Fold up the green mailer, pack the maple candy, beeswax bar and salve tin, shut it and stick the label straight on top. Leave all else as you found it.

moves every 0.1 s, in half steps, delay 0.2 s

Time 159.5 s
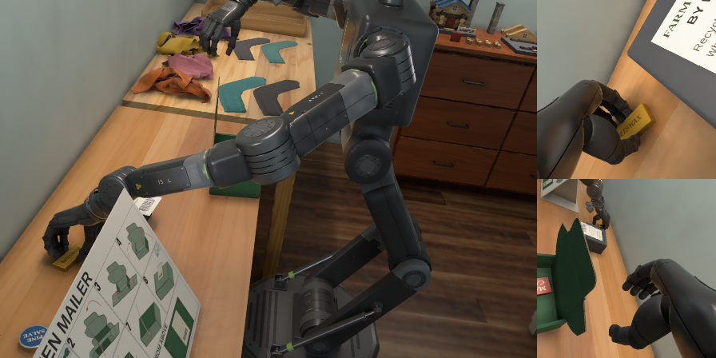C532 R480619599490599486440483422053t515513624i521581625m504581625r488582622l472584610e545595685 L419692457489596475591500459026t516473623i521431625m504432625r488436622l473434609e514609447

Lt501480494i499512497m500508498
hold
Li500512497r500502500
hold
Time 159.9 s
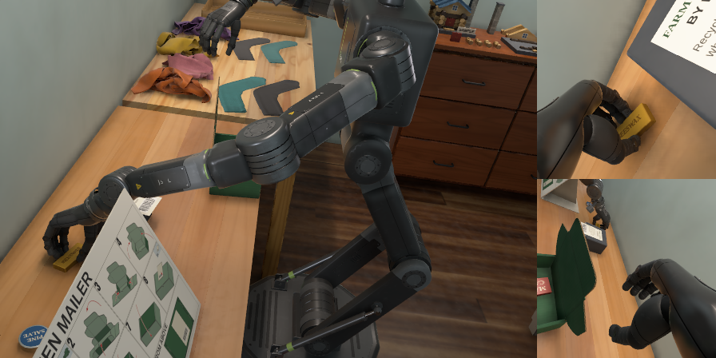C532 R480619599490599486440483422053t515513624i521581625m504581625r488582622l472584610e545595685 L419692457489596475591500459026t516473624i520431625m504432625r487437621l473434609e514609447

Lr500499500
L503486501r500497500
L503466501
L503442501m501508497r500501500
L504424505
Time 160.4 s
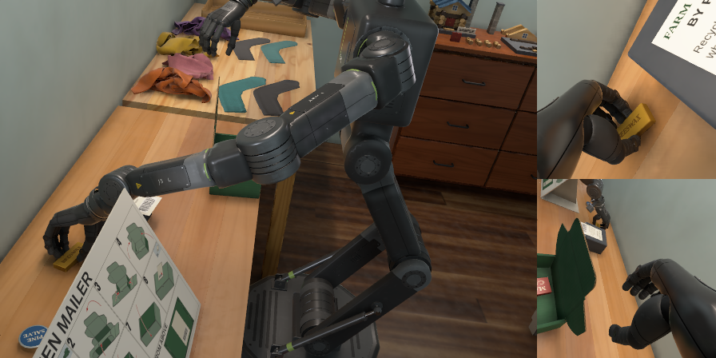C532 R480619599490599486440483422053t515513624i521581625m504581625r488582622l472584610e545595685 L419690457489596475591500459027t516473624i521431625m504432626r488437621l473434609e514609446

L505432507
L504460505t500479493i500513496
Lt500480494i500512497r500499500
Lr500498500
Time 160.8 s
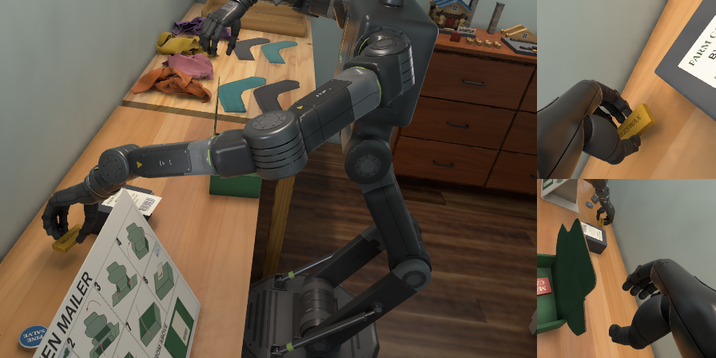C532 R480619599490599486440483422053t515513624i521581625m504581625r488582622l472584610e545595685 L419678458489596474591500459027t516473624i521431625m504432625r488439621l473434609e516603442

Li499512497
L506494504500502500500r500501500
L524472523504508500500
L544446543507514502500
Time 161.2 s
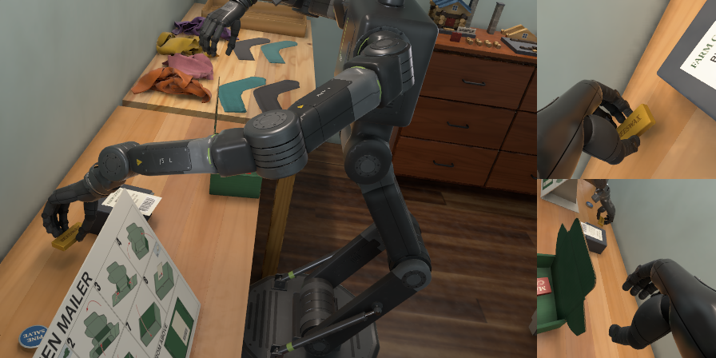C532 R480619599490599486440483422053t515513624i521581625m504581625r488582622l472584610e545595685 L419678458489596475591500459027t515473624i521432625m504431625r488437621l473434609e516602441

L557428556510516503500e539462456
L558426559511516502500t502477492i499514496m500509496r500499500
L558430559511516500500t503473491i499515496m500510496
L557430560511518500500t503470489i500517495m500511496
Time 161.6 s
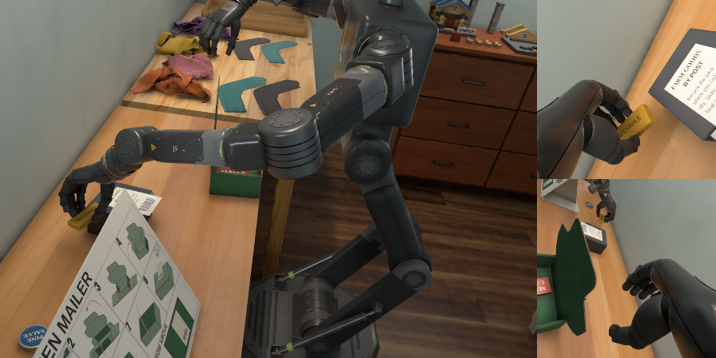C532 R480619599490599486440483422053t515513624i521581625m504581625r488582622l472584610e545595685 L427667467485597480587503451027t515473624i521432625m504431625r488439621l473434609e522598435

L557428560511518500500r500501500
L556428558510518498500t503469488i500520494m501513496r500503499l500502500
L557426560510518498500
L557428560512518498500
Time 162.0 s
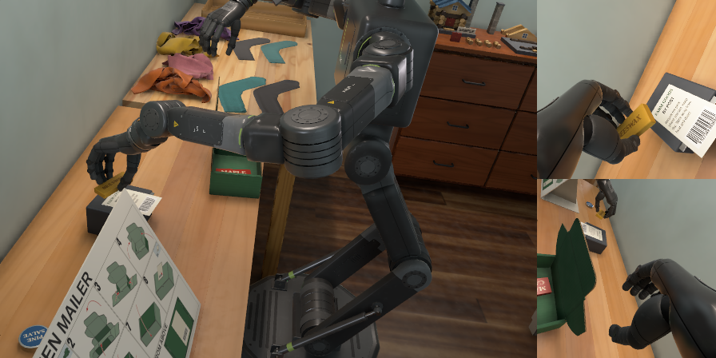C532 R480619599490599486440483422053t515513624i521581625m504581625r488582622l472584610e544596685 L438654479483598489581507442026t515472624i522431625m504431625r488438621l473434609e529592429

L558430559512518498500
L556430558510518498500
L557428560510518498500
L556428558510518498500
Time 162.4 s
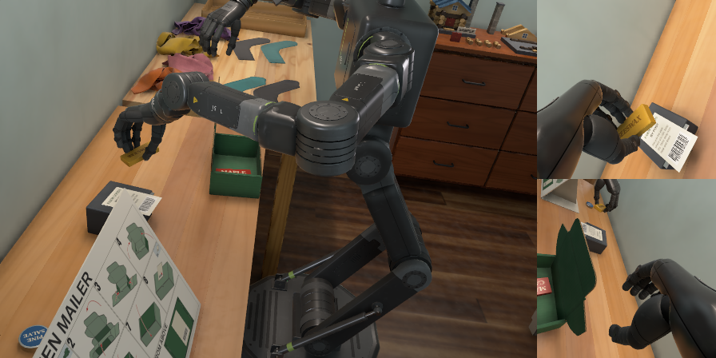C532 R480619599490599486440483422053t515513624i521581625m504581625r488582622l472584610e544596685 L449640491483599498573511433026t515473624i522432625m505432626r488441620l473436609e534589426

L556428558510518498500e507480495
L557430560509518497500e501478497
L557430560511518496500
L554432559511518496500t504472490i498518495r500501500
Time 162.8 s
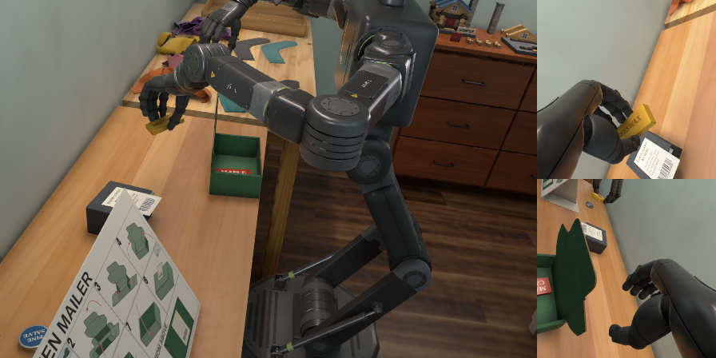C532 R480619599490599486440483422053t515513624i521581625m504581625r488582622l472584610e544596685 L460626503484598507564516425026t515473624i522432625m505432626r488441620l473436609e536586425

L554430559509518497500t503475492i498516496m500512496
L551436556509518497500t504472490i499518495
L535456536t502478493i500514496m500510497
Lt502476492i500515495m500510496
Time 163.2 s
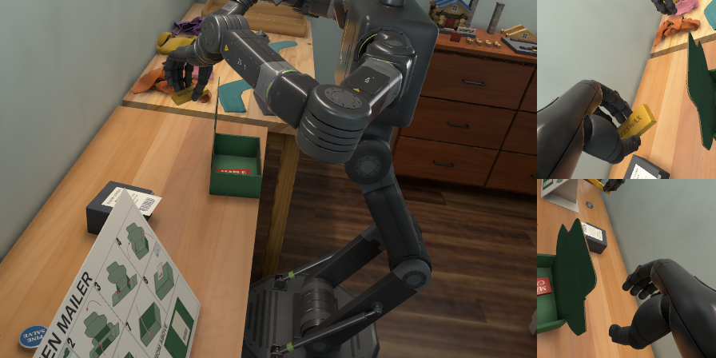C532 R480619599490599486440483422053t515513624i521581625m504581625r488582622l472584610e544595685 L471612516487598515555519419026t516473624i520432626m504432625r488441620l473436609e535582425

Lt502478493
Li499514496
Lm501509497
hold
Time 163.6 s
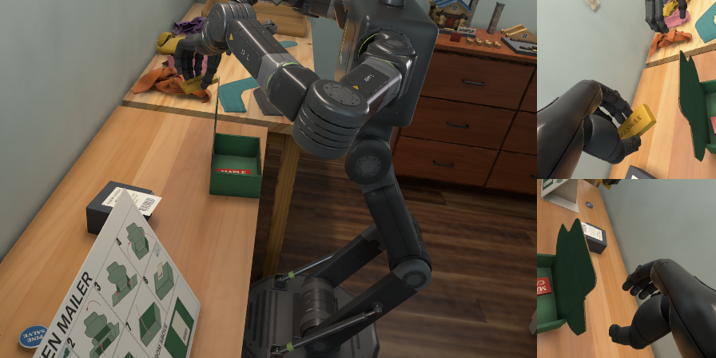C532 R480619599490599486440483422053t515513624i521581625m504581625r488582622l472584610e544595685 L474609519489598517553521418026t516474624i521432625m504433625r488442620l473436609e533581426

hold
B502504502
B505511507
B509520512
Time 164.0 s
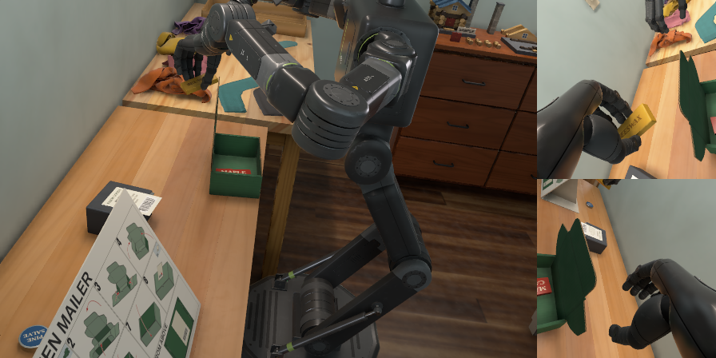C532 R480619599490599486440483422053t515513624i521581625m504581625r488582622l472584610e544595685 L474609519489598517553521418026t516473624i521432625m504432625r488442620l473436609e533581426

B513529517
Lt500478493 B516536521
B519544525
B521549528
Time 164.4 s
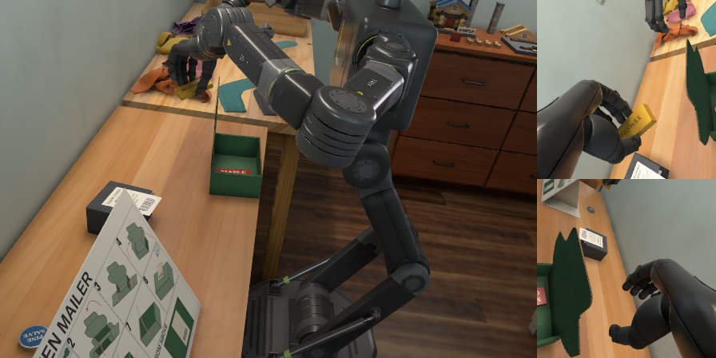C532 R475619587490598486443483420053t515513624i521581625m504581625r488582622l472584610e537596676 L472609507488598516556521420026t516473624i521432625m504432625r488442620l473436609e534581417

L501498502500502500500 B524555532
B525559535
B527563537
B528566538
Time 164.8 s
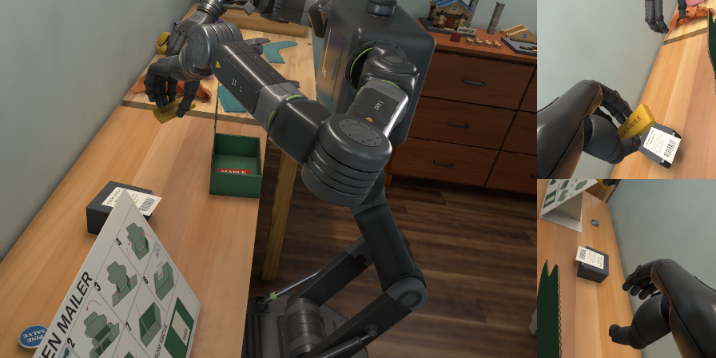C532 R462619557491599485450483415053t515513624i521581625m504581625r488582622l472584610e518596653 L466609477487598516562521424026t515473624i521432625m504433625r488442620l473436609e535581395

L503498497 B529568540
B528568540
B528567539
B527565537
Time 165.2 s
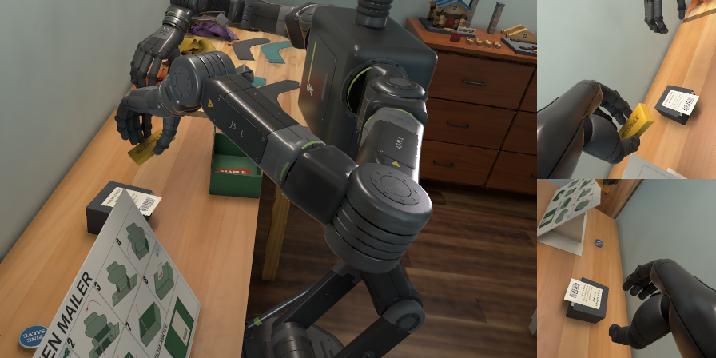C532 R450619517493599484460483410053t515513624i521581625m504581625r488582622l472584610e495595619 L463609437485598514570521432025t515473624i521432626m504434625r488442620l473436609e541581365

B526562536
B524557533
B523553531
B521547527
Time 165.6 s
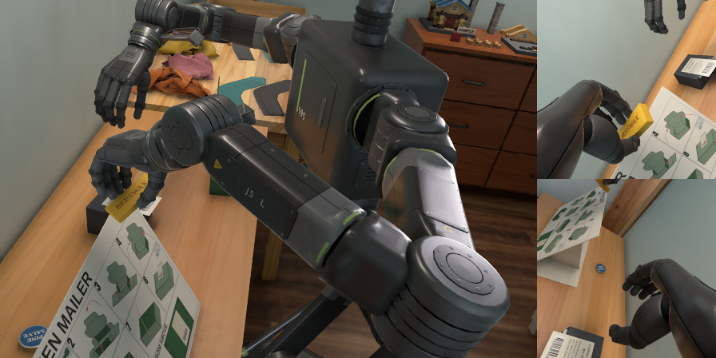C532 R443619477495599484470483406053t515513624i521581625m504581625r488582622l472584610e477595584 L464609399484598513577521440025t515473624i521432626m504434625r488442620l473436609e550581335

B517539523
Lt503478493i500515495 B514533519
B511525515
B508516510
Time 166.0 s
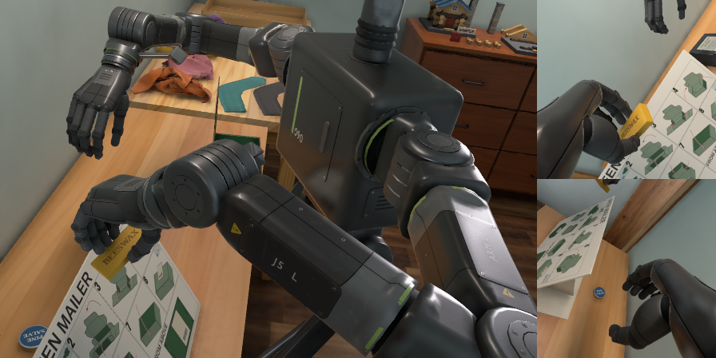C532 R441619448496599484477483404053t515513624i521581625m504581625r488582622l472584610e465595556 L467609373483598512581521446025t515473624i521432626m504434625r488442620l473436609e558581314

B503507505
hold
hold
hold
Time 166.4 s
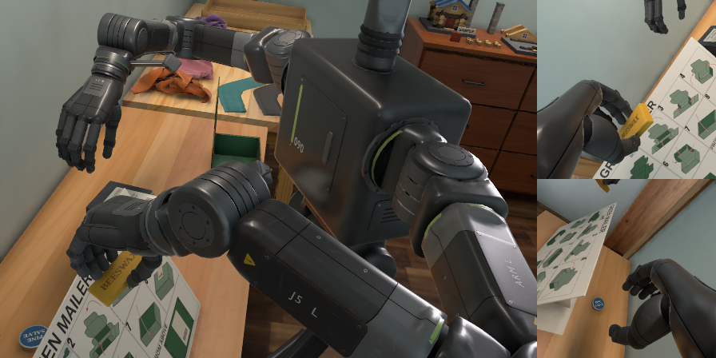C532 R440619439497599484479483404053t515513624i521581625m504581625r488582622l472584610e462595545 L469609364483598511583521448025t515473624i522432625m505434625r488442620l473436609e562581306

hold
hold
hold
hold
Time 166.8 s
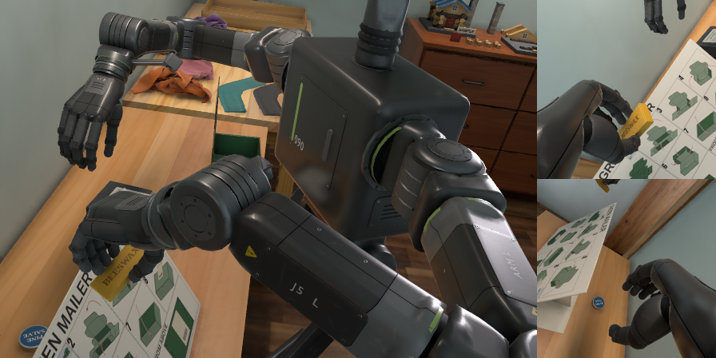C532 R441619441497599483479483404053t515513624i521581625m504581625r488582622l472584610e462595545 L469609366482598511583521447025t515473624i522432625m505434625r488442620l473436609e562581307

hold
R489528483502492499500t500498500i500502500m500501500r500501500l500501500
R478560463506484500500t500493500i500507500m500507500r500507500l500506499
R472580448508478499500t500489500i500511500m500511500r500511500l500509498
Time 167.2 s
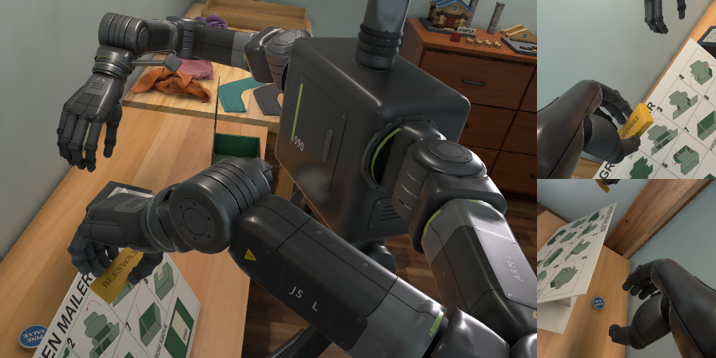C532 R440619440497599483479483404054t515513624i521581625m504581625r488582622l472584610e462595545 L469609365482598511583521447025t515473624i522432625m505434625r488442620l473436609e562581307

R472578448506478500500
R473576450506480500500
R474576452506480500500l500502499
R474578452507480502500l501500500
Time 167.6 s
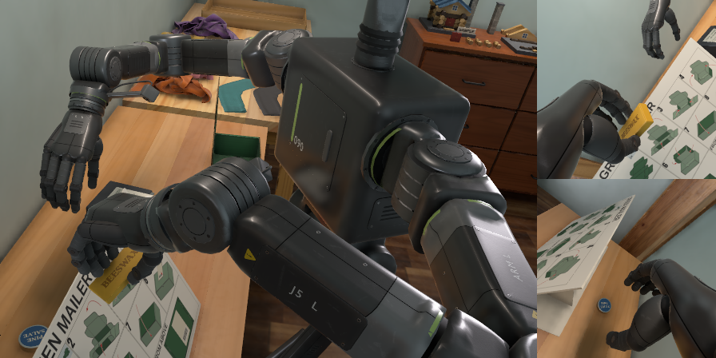C532 R436633432499599488492488401072t515504624i521591625m504591625r488592622l472592608e456603535 L469609365483598511583521447025t515473624i522432625m505434625r488442620l473436609e562581307

R474576452505480502500l500501500
R474576452505480502500
R474576452507478502500
R474576452507480502500 Lt504478493i499516495m499506498
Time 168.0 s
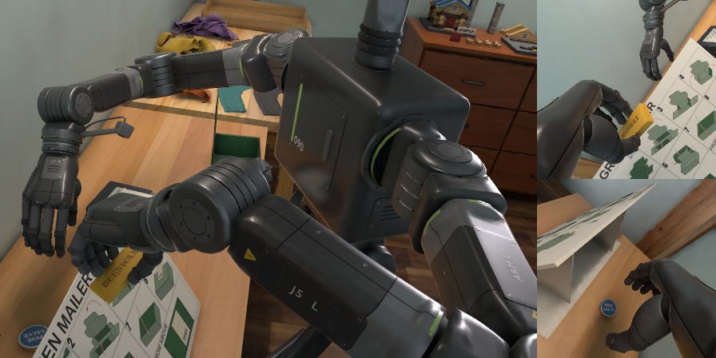C532 R429650421501600493508493401076t515501624i521592625m504592625r488593622l472594607e452611522 L469609365482598511583521447025t515473624i522432625m505434625r488442620l473436609e562581307

R474574452505480502500e490520421
R474576454505480502500
R475568456506480504500
R486546473
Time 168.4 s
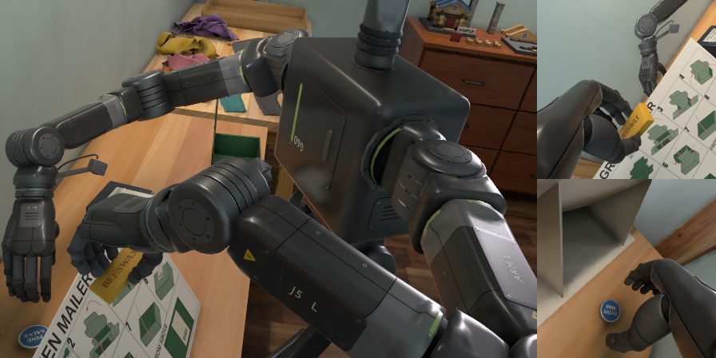C532 R424666411501600497522497403076t515501624i521592625m504592625r488593622l472594607e449617506 L469609365483598511583521447025t517473624i522432625m504435625r488442620l473436609e562581307

R495516491
hold
Lt501478493
hold
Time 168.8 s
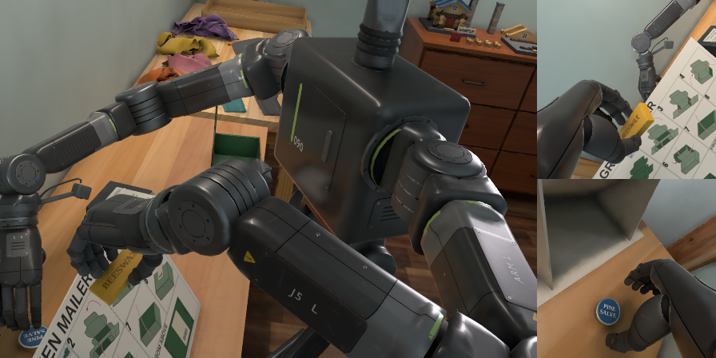C532 R421675406500600500529500404076t515501624i521592625m504592625r488593622l472594607e449619495 L469609365483598511583521447025t517473624i522432625m503435625r488442620l473436609e562581307

hold
R500498500500498500500
R499496503
R499496503
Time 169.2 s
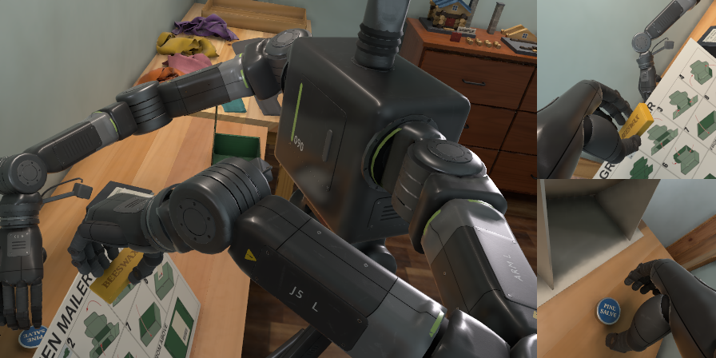C532 R421674406500600500529500404076t515501624i521592625m504592625r488593622l472594607e449619495 L469609365482598511583521447025t516473624i522432625m503435625r488442620l473436609e562581307

hold
hold
hold
R501528491
R499556481
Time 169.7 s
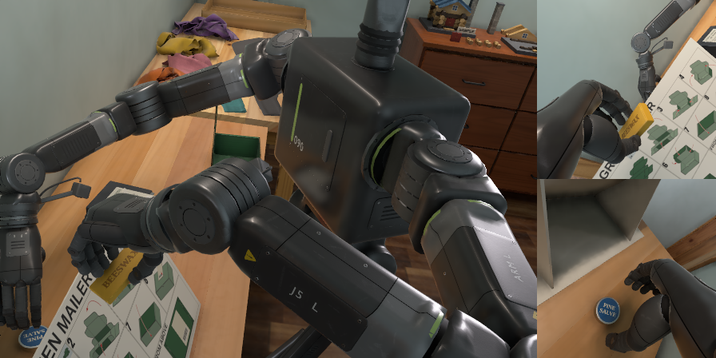C532 R421674406500600500530500405076t515501624i521592625m504592625r488593622l472594607e449619494 L469609365483598511583521447025t516473624i522432625m503435625r488442620l473436609e562581307

R500568483
R498558490
R499550498
R501538502
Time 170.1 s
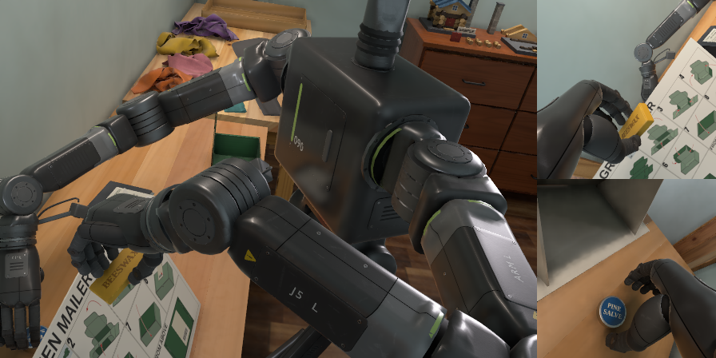C532 R420685403500600500530500405076t515501624i521592625m504592625r488593622l472594607e451622489 L469609365483598511583521447025t516473624i522432625m503435625r488442620l473436609e562581307

R501522504
hold
hold
Lt500478494m501505499
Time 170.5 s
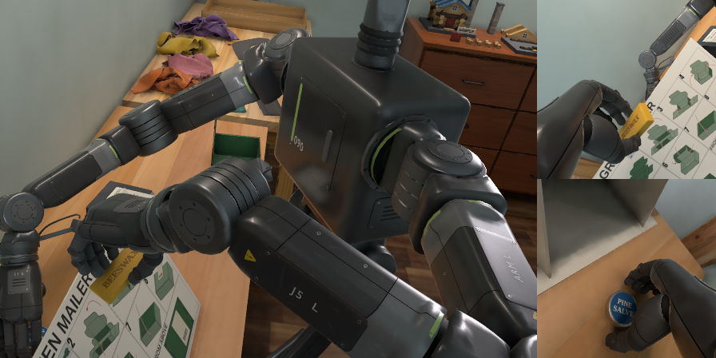C532 R420692403500600500530500405076t515501624i521592625m504592625r488593622l472594607e453626486 L469609365482598511583521447025t516473624i522432625m503435625r488442620l473436609e562581307

hold
Rt500508500i500493500m500494500r500495500l500495502
Rt500513500i500487500m500489500r500489500l500489502
Rt500514500i500486500m500488500r500488500l500489501
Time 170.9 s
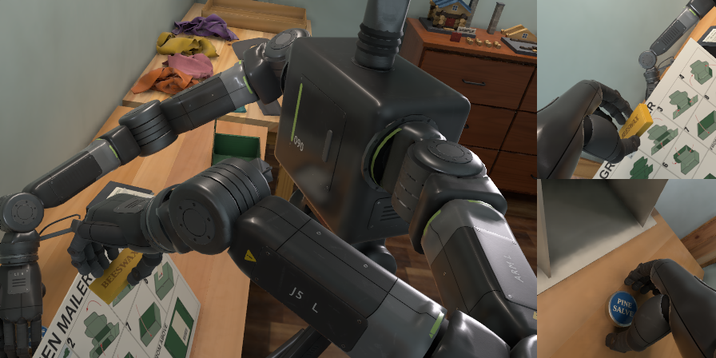C532 R420692403500600500530500405076t515502624i521592625m504592625r488593622l472594607e453626486 L469609365482598511583521447025t515473624i522432625m504434625r488442620l473436609e562581307

Rt500512500i500487500m500488500r500488500l500488500
Rt500510500i500490500m500488500r500488500l500490500 Lt503478493i498516495m501507498
Rt500498500i501500500m500497500r500493500l500494500
Rt501511498i500495499l500498500
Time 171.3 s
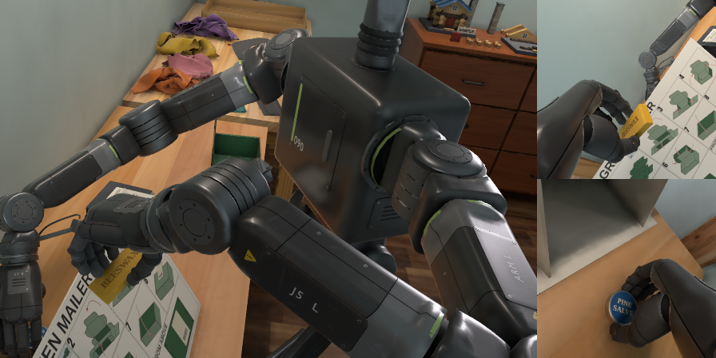C532 R420692403500600500530500405049t515515624i521578625m504580625r488580622l472581609e453626486 L469609365482598511583521447025t514473624i522432625m504434626r488442620l473436609e562581307

Rt502526495i500489498m500498499
Rt503535490i499483496m500494498
Rt503532491i499482496
Rt503533490i499477495m501488497r500497500l500496500
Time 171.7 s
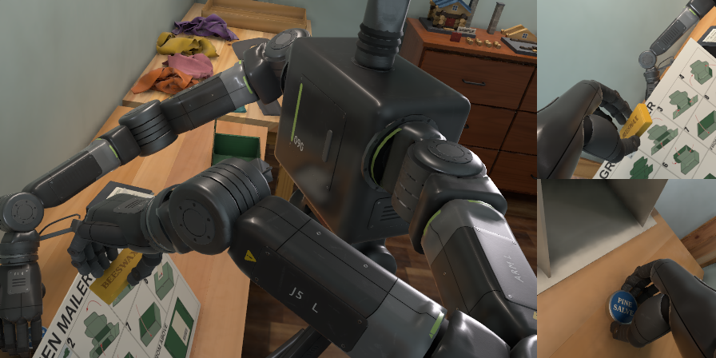C532 R420692403500600500530500405045t515517624i521577625m504577625r488573622l472576609e453626486 L469609365483598511583521447025t515473624i521432625m505434626r488442620l473436609e562581307

Ri499476495m501487497
hold
hold
hold
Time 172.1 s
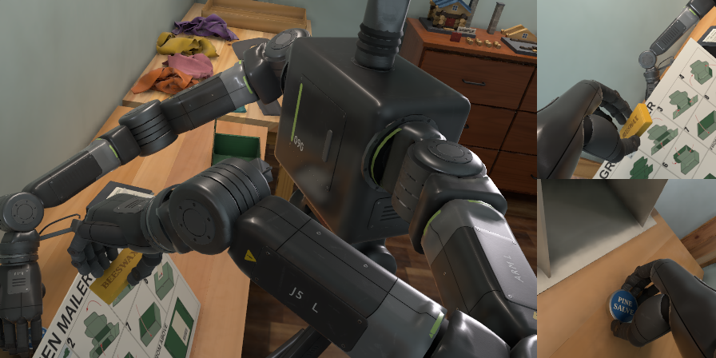C532 R420692403500600500530500405043t515519624i521577625m504577625r488570622l472572609e453626486 L469609365482598511583521447025t515473624i521432625m505434626r488442620l473436609e562581307

hold
Rt503531491i499478495m501489497
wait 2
Rt503530491 Lt504478493
R501488502i499479496
R501468502t503529492
R501442502e484474519
R501424502
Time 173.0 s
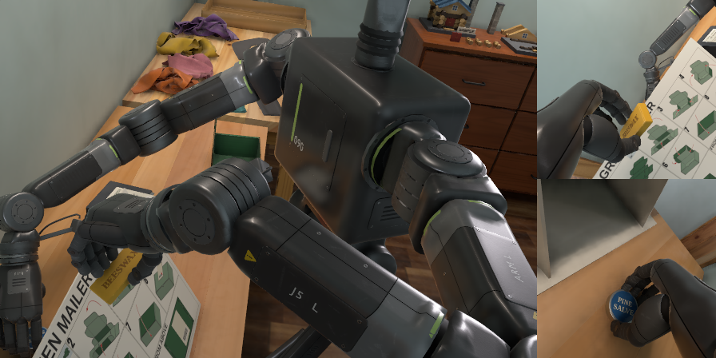C532 R420692403500600500530500405043t515519624i521577625m504577625r488570622l472572609e453626486 L469609365482598511583521447025t516473624i521432625m505434626r488442620l473436609e562581307

R501434502
R501462504
hold
Lt501478493m500505498
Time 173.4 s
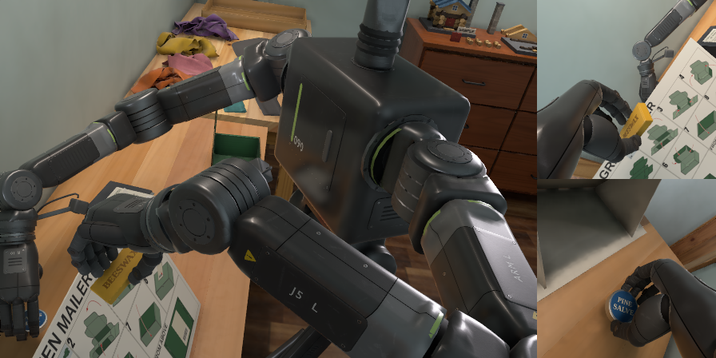C532 R420679403500600500530500405043t515519624i521577626m504577625r488570622l472572609e450621490 L469609365483598511583521447025t517473624i521432625m505435626r488442620l473436609e562581307

hold
R503492503500502500500
R510464520497508499500
R516434537493514498500
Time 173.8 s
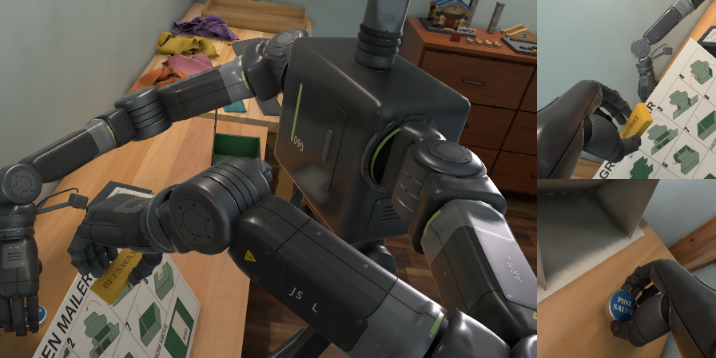C532 R420678403500600500530500405043t515519624i521577626m504577625r488570622l472572609e450620490 L469609365483598511583521447025t516473624i521432625m504434625r488442620l473436609e562581307

R523414549491518499500
R525412550493518498500
R525412548493518498500e501466577
R522412547492518496500
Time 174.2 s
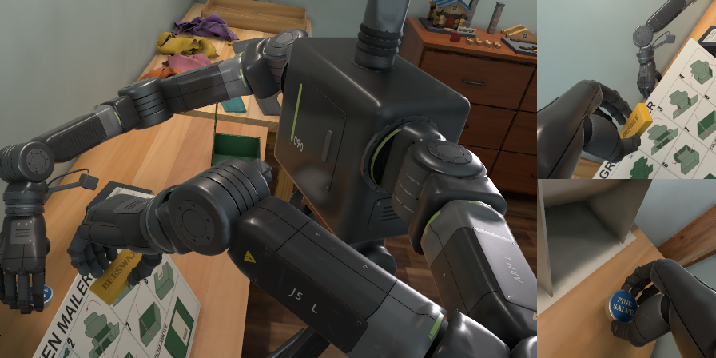C532 R423667408500600497522497403043t515519624i521577626m504577625r488570622l472572609e449618502 L469609365483598511583521447025t516473624i521432625m504434625r488442620l473436609e562581307

R522414547493518498500
R524414547493518498500
R524412547493518498500
R525414548493518498500
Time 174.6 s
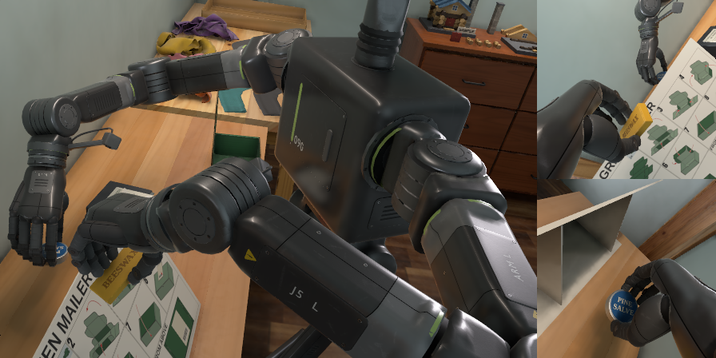C532 R427650418500600492509492401043t515519624i521577626m504577625r488570622l472572609e450611517 L469609365482598511583521447025t516473624i521432625m504434625r488442620l473436609e562581307

R524414547491518499500
R524412547492518501500
R525412548494518500500
R525414548494518500500
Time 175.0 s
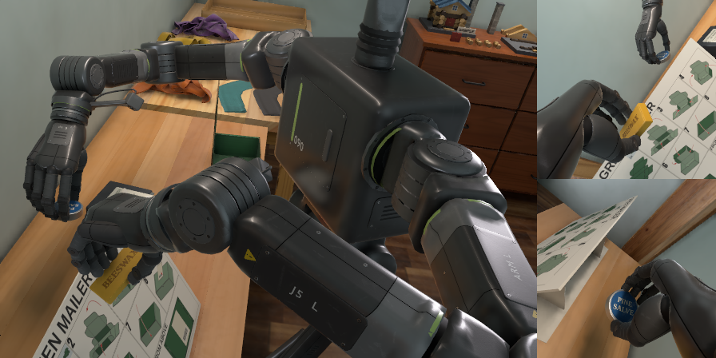C532 R432633427499599486496486401043t515519624i521577626m504577625r488570622l472572609e453605530 L469609365483598511583521447025t516473624i521432625m504434625r488442620l473436609e562581307

R524414547494518500500e525456550
R522418543494516500500e524456547
R515446529496510500500e517472528
R509478512497504499500
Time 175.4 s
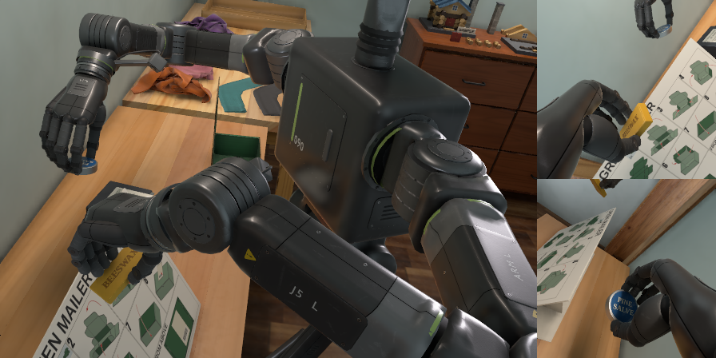C532 R436616436496598481484481403043t515519624i521577626m504577625r488570622l472572609e458597540 L469609365483598511583521447025t516473624i521432625m504434625r488442620l473436609e562581307

hold
hold
hold
hold
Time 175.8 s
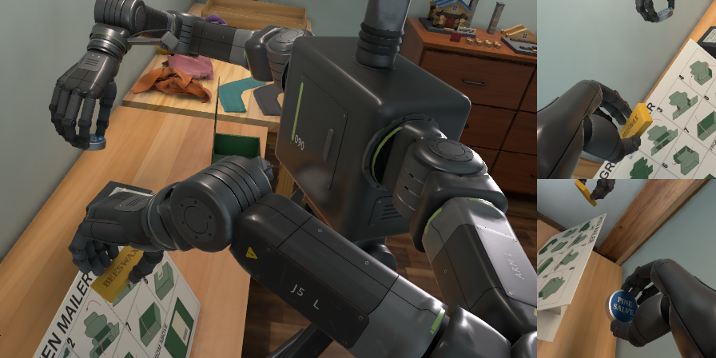C532 R438609440495598479479479405043t515519624i521577626m504577625r488570622l472572609e460593544 L469609365482598511583521447025t516473624i521432625m504434625r488442620l473436609e562581307

hold
B497497498
B492492495
B486486491
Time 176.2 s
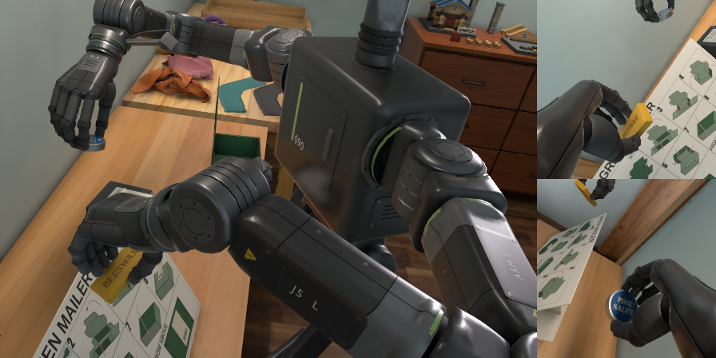C532 R438609439496598479479479404043t515519624i521577626m504577625r488570622l472572609e460593544 L469609365483598511583521447025t516473624i521432625m504434625r488442620l473436609e562581307

B481480487
B476474483
Lt501479493m500506498 B470469479
B465464476
